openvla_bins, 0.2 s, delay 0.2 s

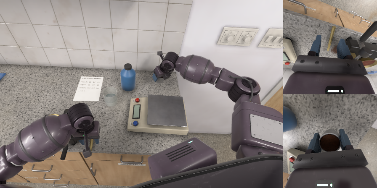R 106 -104 975, -23 36 90, 88 -32 35, 52. L -214 190 689, -5 66 75, -100 3 -9, 47. Camera 733, 5 -67 -74

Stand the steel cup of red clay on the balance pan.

130 149 94 128 128 128 131 128 128 128 128 128 128 128
